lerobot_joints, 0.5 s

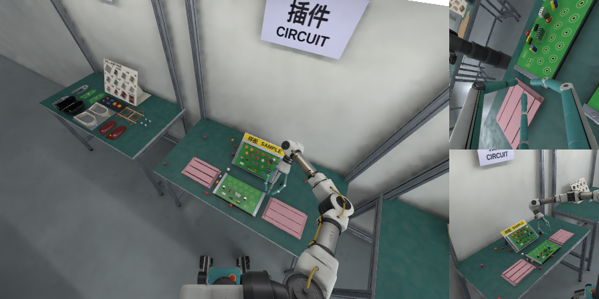R joints 69 44 -71 69 113 -107 65, 504 -256 864, -56 42 -72, 57 -43 -70, 33, tips 0 -23 200, 20 11 200, -20 11 199. Torso joints 365. Base. Camera 72 9 1881, 59 0 -81, 0 -100 0
{"j1.pos": 68.8, "j2.pos": 43.5, "j3.pos": -71.4, "j4.pos": 68.5, "j5.pos": 113.4, "j6.pos": -107.4, "j7.pos": 65.0, "grip.pos": 19, "thumb_x.pos": 0.0, "thumb_y.pos": -22.8, "thumb_z.pos": 199.8, "index_x.pos": 19.7, "index_y.pos": 11.5, "index_z.pos": 199.8, "middle_x.pos": -19.8, "middle_y.pos": 11.3, "middle_z.pos": 199.4, "t1.pos": 365.1, "forward.pos": 0.0, "left.pos": 0.0, "turn_left.pos": 0.0}

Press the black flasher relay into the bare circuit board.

{"j1.pos": 68.8, "j2.pos": 43.6, "j3.pos": -71.4, "j4.pos": 68.6, "j5.pos": 113.4, "j6.pos": -107.4, "j7.pos": 65.1, "grip.pos": 19, "thumb_x.pos": 0.0, "thumb_y.pos": -22.4, "thumb_z.pos": 199.3, "index_x.pos": 19.5, "index_y.pos": 11.5, "index_z.pos": 199.9, "middle_x.pos": -20.1, "middle_y.pos": 11.4, "middle_z.pos": 199.9, "t1.pos": 365.1, "forward.pos": 0.5, "left.pos": -3.3, "turn_left.pos": 0.0}
